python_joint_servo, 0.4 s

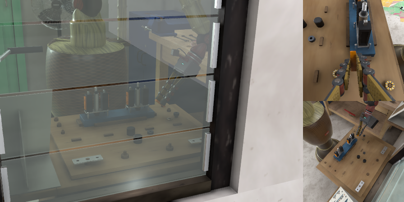R joints -32 27 41 80 -36 61 -28, 514 136 80, -4 -63 -78, -100 7 0, 12. Torso joints 257. Base. Camera 1772 -565 596, -84 43 -34, 45 89 2
arm.servo_j([-0.558, 0.477, 0.721, 1.395, -0.621, 1.072, -0.493])
arm.gripper.move(0.012)
torso.move(0.257)
base.move(0.000, 0.000, 0.000)

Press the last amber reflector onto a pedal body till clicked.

arm.servo_j([-0.665, 0.662, 0.681, 1.272, -0.697, 1.371, -0.383])
arm.gripper.move(0.000)
